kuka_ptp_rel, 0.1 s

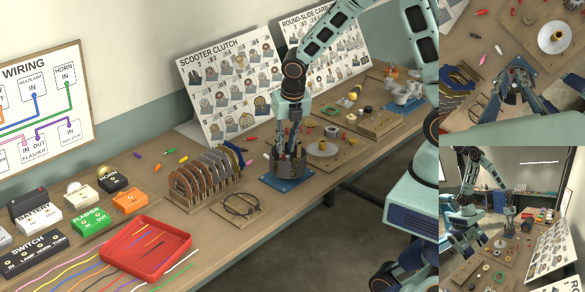R joints -5 21 1 123 -15 30 59, 458 7 915, 14 -11 -98, -65 -76 0, 21. Torso joints 355. Base. Camera -227 1211 1778, 52 -67 -53, -80 -60 -2

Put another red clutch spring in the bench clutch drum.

PTP_REL {A1 2.86, A2 0.21, A3 0.62, A4 -2.92, A5 2.29, A6 3.43, A7 -4.43}
GRIP(27.2)
